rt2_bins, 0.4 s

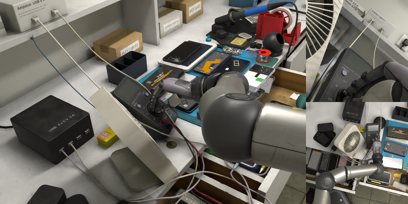R 371 -663 72, 55 -21 -81, 61 -56 56, 3, tips 13 31 104, 17 47 106, 3 47 105, -10 47 102. Camera 429 -8 547, -6 -82 -57, -99 13 -7

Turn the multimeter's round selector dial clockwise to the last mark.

0 129 126 130 168 115 65 255 128 128 128 128 128 128 128 128 128 128 128 128
